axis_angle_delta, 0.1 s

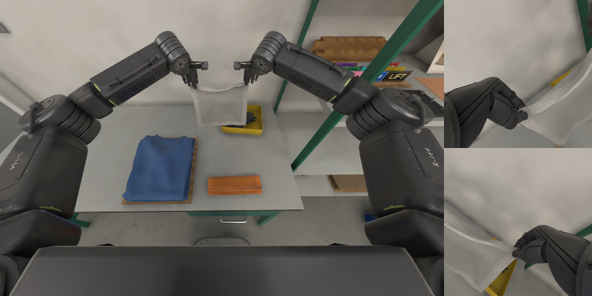R 671 -99 494, 14 7 -99, 99 0 14, 2, tips 14 45 103, 17 59 105, 4 61 105, -11 55 102, -23 57 91. L 671 105 494, 14 -7 -99, -99 -1 -14, 0, tips 13 -26 104, 18 -39 104, 3 -39 106, -11 -38 102, -23 -40 91. Base. Head 0 54. Camera 128 0 824, 58 0 -82, 0 -100 0

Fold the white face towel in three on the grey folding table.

right position: 0.0 -0.2 -0.1; rotation: -0.74 0.66 0.17 0.1; gripper: 0.0; thumb: 0.3 2.6 -1.7; index: -0.1 -1.8 -0.6; middle: 0.0 -0.8 -0.2; ring: 0.0 0.1 0.0; little: 0.0 0.0 0.0
left position: 0.0 -0.2 -0.2; rotation: -0.96 -0.21 0.17 0.1; gripper: 0.0; thumb: 0.4 -3.2 -1.5; index: -0.3 1.8 -0.9; middle: 0.2 1.1 -0.6; ring: 0.0 -0.1 0.0; little: -0.1 0.0 0.1
base: 0.0 0.0 0.0
